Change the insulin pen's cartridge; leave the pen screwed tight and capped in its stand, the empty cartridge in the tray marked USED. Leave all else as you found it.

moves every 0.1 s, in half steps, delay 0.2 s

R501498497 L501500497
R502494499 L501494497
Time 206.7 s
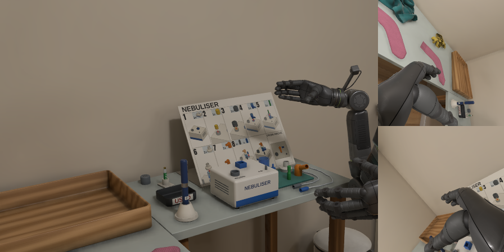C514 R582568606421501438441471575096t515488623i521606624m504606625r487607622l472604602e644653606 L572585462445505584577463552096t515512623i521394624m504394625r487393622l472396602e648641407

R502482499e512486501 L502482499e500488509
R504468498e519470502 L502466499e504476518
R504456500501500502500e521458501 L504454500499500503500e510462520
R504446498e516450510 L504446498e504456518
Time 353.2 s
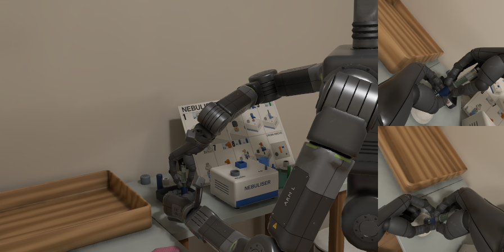C514 R493624566502600498415503552009t511533624i524553625m506561626r490543556l478541551e562564616 L493632566524509597597500476012t512468624i517441625m505440625r490457556l478458551e536619444

Rt511522492
Lt497465483m500517491
R501498502500488500500
R501498502498456501500
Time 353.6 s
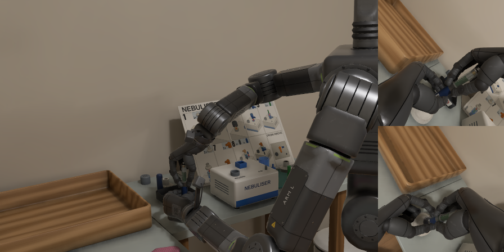C514 R493624566502600498415503552009t512534624i524553624m506561626r490543556l478541551e562564616 L493632566524509597597500475012t512468624i517441625m504440625r490457556l478458551e536618443

R502498503498440501500t504520492i498494498m500483492
R502498503498456501500
Rt500520492i498492497m500485493
hold
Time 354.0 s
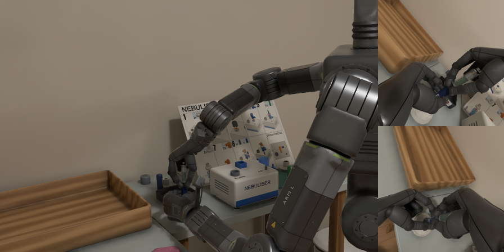C514 R493624567502600498403502526007t520535624i524554625m506560625r490543556l478541551e567562621 L493631566524509597597500475012t511468624i517441625m503440625r490457556l478458551e536618443

Rt497520493
Rt497517494i498493497m499488494 Lt498466484m502515492
Rt499507498i499497499m499495498 Lt497472489i504519493m502512494
Rt501500500i500501500m500501500 Lt497477491i505516494m501510495
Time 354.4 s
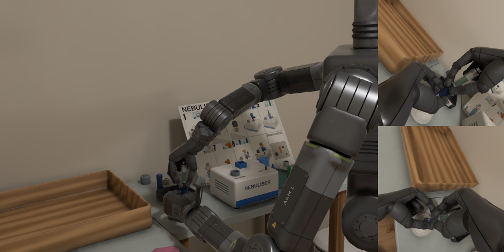C514 R493624566502600498403502524007t520535624i524554625m507560625r490543556l478541551e568562621 L493631566524509597597500476012t511468624i517441625m504440625r490457556l478458551e536618443

Rt501499500i500502500 Lt498480493i503512496
Rt500499499i500502500m501502500 Lt499481494i499507498m499509496
Rt500499499i500503500m500502500 Lt500482494i498506498m499508496
R500498500t500497500i500505500m500504500r500500501 Lt500483495m500507497
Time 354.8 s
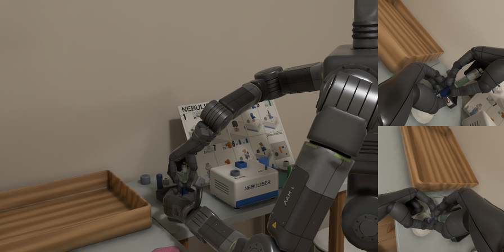C514 R494624566502600498403503524011t521532624i524555625m506561625r490543556l478541551e568562621 L493632566524510597597500476013t511469624i525442626m506441625r490457556l478458551e536618443

Rt497489500i501515500m500510500r500499502l500499501 Lt499484495m500507497
Rt496490501i500517500m500508500r500498506l501498505 Lt499485495m500506497
Rt496494500i499510500r500499504l500499504
Rt497499500i499502500l501499506 Lt499486496i499506498
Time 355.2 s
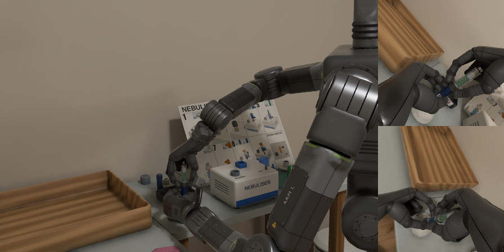C514 R493623567502600498403503524027t519526624i525566625m507569625r490542557l478541551e568562621 L492632565524510597597500476014t512469624i525441626m506440625r490457556l478458551e536618443

Rt498500500r501498503 Lt500486496
Rr501498504l501499504
R502484499i500499501r500499503l500500502
R500466500l500500501 Lm500506498
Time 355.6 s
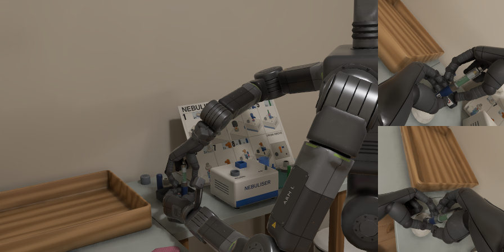C514 R493623567502600498403503524034t515522624i524572625m506571625r490540563l479539558e568562621 L493632565524510597597500476014t513469624i525441626m506440625r490457556l478458551e536618443

R498440501r500501501
R498420501r500501501e496454505
R500414500
R500420500r500500501
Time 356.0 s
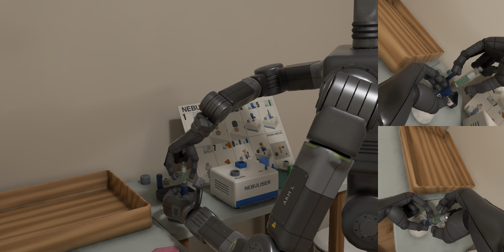C514 R493613567502600498403503524034t515522624i524571626m506571625r490540565l479539559e567557622 L492632565524510597597500476014t513469624i525441626m506440625r490457556l478458551e536618443

R500442500 Lt501486496i498507498
R500460500
R502480499
hold
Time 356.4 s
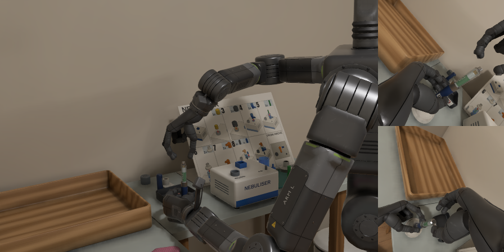C514 R493601567502600498403502524034t515522624i523571626m506571625r490540566l479539560e567551623 L492632565524510597597500476014t513469624i525440626m506440625r490457556l478458551e536618443

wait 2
Ri500501500
Rt499494501i499508501m499493496
Rt499482502i496520502m498481482
Rt500472500i494528499m499473462 Lt502486496i498508497
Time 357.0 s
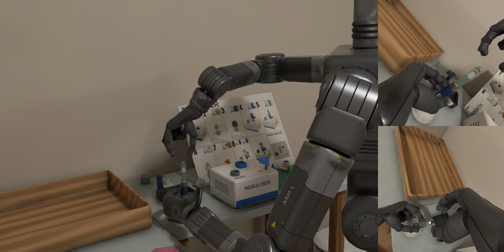C514 R493600567502600498403503524034t515522624i523572626m506571625r490540566l479539560e567550623 L492632565524510597597500476014t513469624i525440626m506440625r490457556l478458551e536618443

Rt501473497i494524496m501483462
Ri496514496m501494472
Rm501500487
Ri499502499m500499494
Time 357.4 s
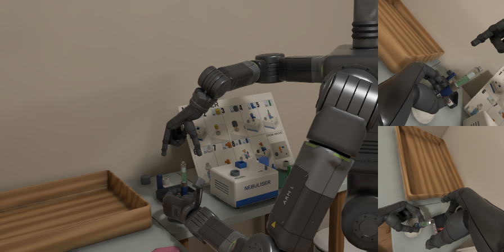C514 R493600567502600498403503524069t515490624i517604624m506544581r490540566l479539560e567550623 L492632565524510597597500476014t514469624i524441626m506440625r490457556l478458551e536618443

Ri499500500m500499497
hold
hold
hold
hold
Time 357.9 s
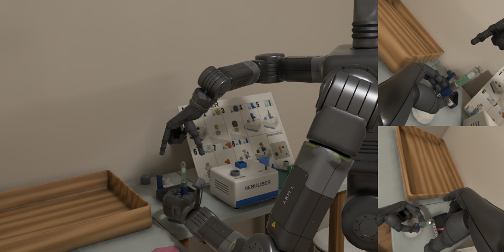C514 R493600567502600498403503524071t515488623i515606624m506543574r490540566l479539560e567550623 L492632565524510597597500476014t514469624i524441626m506440625r490457556l478458551e536618443

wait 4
R496500509506496499500t500509502i500497501 Lt503485496
R489502521512492500500t500514502i500492502
R481504538521484499500t500516501i500489501
R477504550526480500500t500511500i500487501
R472506557531476500500t500510500i500489500
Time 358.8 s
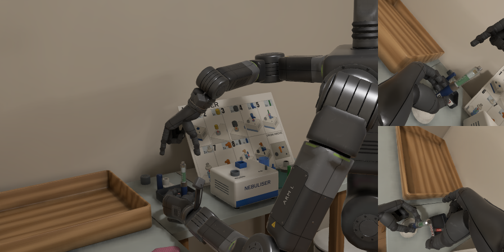C514 R491600570503600503402502520058t515499625i515599625m506543574r490540566l479539560e567550623 L492632565524510597597500476014t514469624i524440626m506440625r490457556l478458551e536618443

R471508560532474499500t500512500i500489500e500484500
R471508563535474500500t500513500i500490500e501486502
R469508564536474501500t500510500i500489500e505488504
R472516562533474501500t500502500i500490500
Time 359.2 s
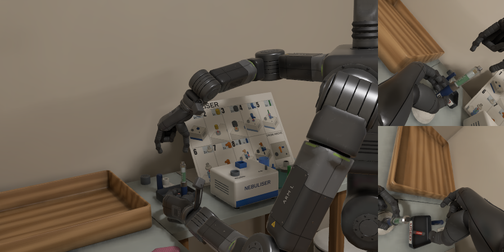C514 R485602583501597525400500503035t515513625i515584626m506543574r490540566l479539560e567547623 L492632565524510597597500476014t514469625i524440626m506440625r490457556l478458551e536618443

R475520555532476502500t500501500i500495500
R483534541524480501500i500497499
R489542528518486503500t500507499i500493499m500500499r500500499l500500499
R492548521515488505500t500501500i500499500m500501500r499500500l501500500
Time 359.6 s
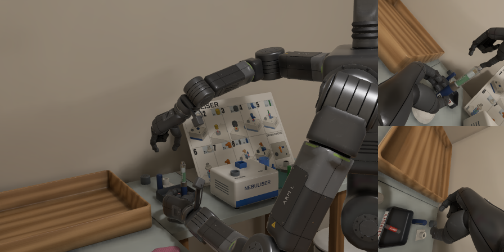C514 R479606596494588546401501486024t515519625i515574626m506543574r490540566l479539560e568546624 L492633565524510597597500476014t515469625i524440626m506440625r490457556l478458551e536618443

R493550519513490506500t500505499i500495499m500500499r500500499
R493554519512490504500t500499500i500502500m500500501r500500501l500500501
R493556519514488503500e497526495
R494556518514488503500e497524495
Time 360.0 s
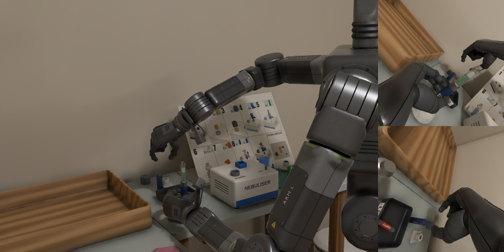C514 R477617601487582555403500477018t516524624i515570625m506543573r490540566l479539559e568553623 L492633565524510597597500476014t515469625i524440626m506440625r490457556l478458551e536618443

R493548516512490504500
R496538512509492504500
R498522508
R499508503503498501500
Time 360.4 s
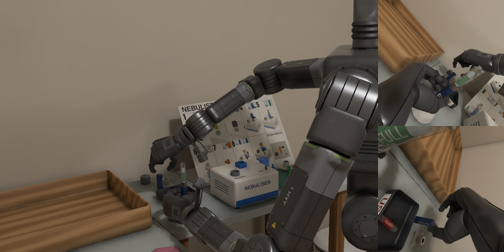C514 R475627605481577561405501470020t515522624i516572625m506543574r490540566l478539560e568558622 L492633565524510597597500476014t515469625i524440626m506440625r490457556l478458551e536618443

R500500500
hold
hold
R499502503
R498508508
